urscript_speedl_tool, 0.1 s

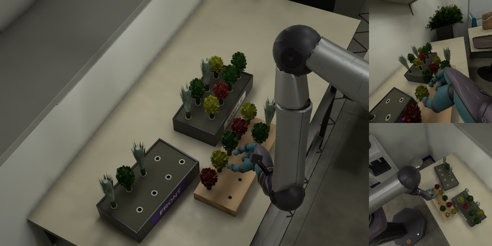R 70 1117 760, -72 60 35, 44 0 90, 17, tips 16 24 124, 15 70 125, 6 43 74, -10 40 66, -22 39 59. Base. Camera 1257, -5 78 62, 100 6 0

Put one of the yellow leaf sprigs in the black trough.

speedl(in_tool([-0.074, 0.013, 0.054, -0.12, -0.01, 0.05]), a=5)
rq_move(210)
set_thumb([0.000, 0.000, 0.000])
set_index([0.000, 0.000, 0.000])
set_middle([0.000, 0.000, 0.000])
set_ring([0.000, 0.000, 0.000])
set_little([0.000, 0.000, 0.000])
set_base([0.000, 0.000, 0.00])
